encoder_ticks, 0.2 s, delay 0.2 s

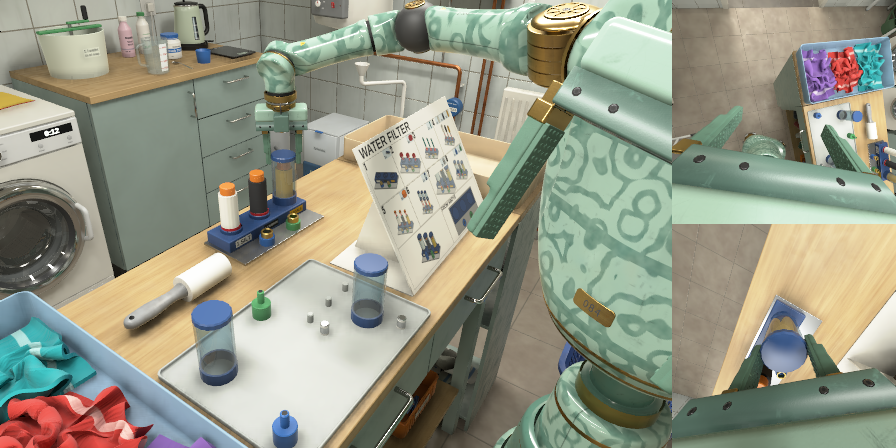R joints 76 84 -92 62 -108 87 -120, 335 -688 148, -2 0 -100, -94 33 2, 56. L joints 123 46 -93 113 127 -103 109, 466 177 442, 41 -7 -91, 13 -98 13, 110. Torso joints 420. Base. Camera 670 315 598, -37 -78 -51, -91 41 3
2916,3008,999,2751,818,3038,687,56,3449,2569,989,3332,3494,876,3286,110,420,0,0,2048

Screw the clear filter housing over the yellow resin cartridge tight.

2894,3013,1023,2760,814,3031,1278,50,3450,2570,989,3332,3495,875,3286,110,420,0,0,2048
